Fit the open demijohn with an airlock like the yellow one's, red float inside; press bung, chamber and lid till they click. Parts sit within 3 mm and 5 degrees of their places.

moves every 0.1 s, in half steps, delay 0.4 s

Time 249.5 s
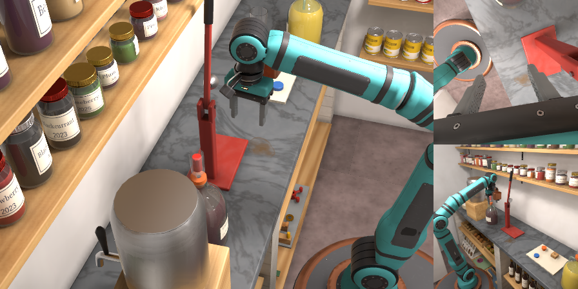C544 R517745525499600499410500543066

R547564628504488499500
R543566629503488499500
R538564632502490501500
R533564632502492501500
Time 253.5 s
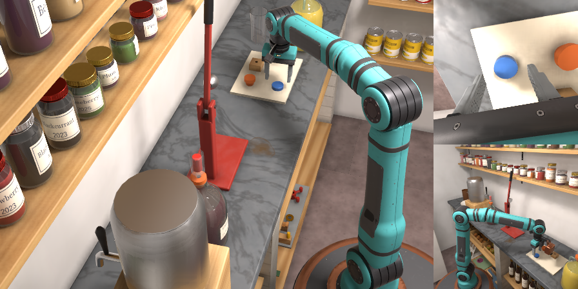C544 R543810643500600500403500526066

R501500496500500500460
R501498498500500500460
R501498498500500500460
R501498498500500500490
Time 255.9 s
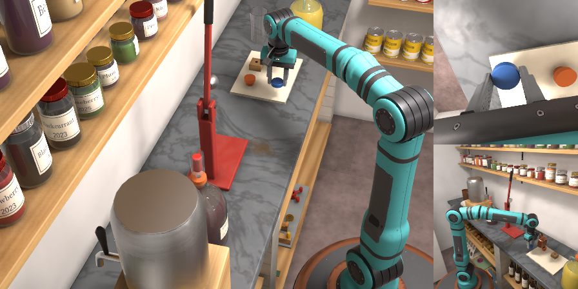C544 R541798623500600500404500529041

R477434360
R477434362
R477434362
R476432364
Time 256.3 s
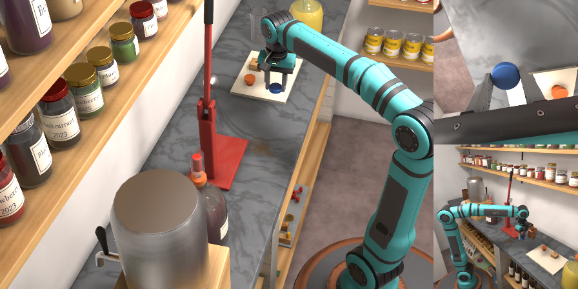C544 R537786600500600500404500529041

R477432362
R474430364498502499500
R474430366498504499500
R474428366497506501500
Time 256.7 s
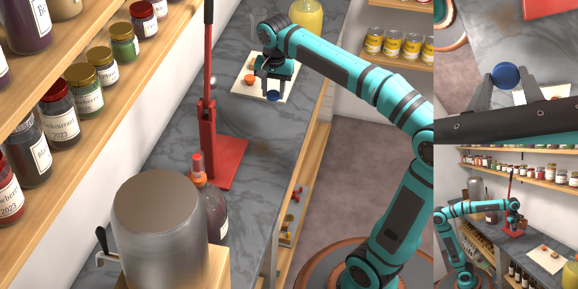C544 R533777581501600501404500529041

R473426368497508501500
R471426369497510501500
R466424369497510501500
R460426370498510499500
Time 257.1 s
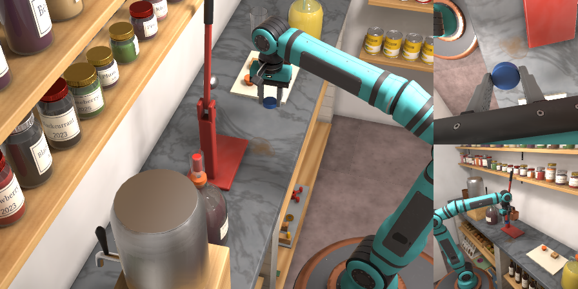C544 R529765558501600501405500531041

R455426370498510499500
R448428372498510499500
R443430375497508501500
R436434377
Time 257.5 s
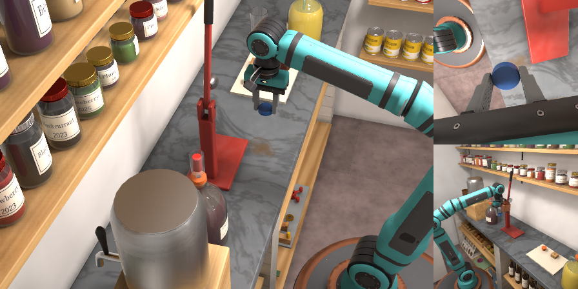C544 R524755541500600501406500535041

R430436379
R421442380
R413446384498498499500
R406452388498492499500
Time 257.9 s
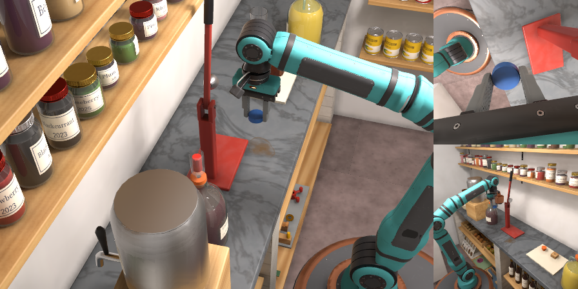C544 R515743519500600501408500540041

R398458392498488499500
R392466398497484501500
R392476405497482501500
R405490423497482501500
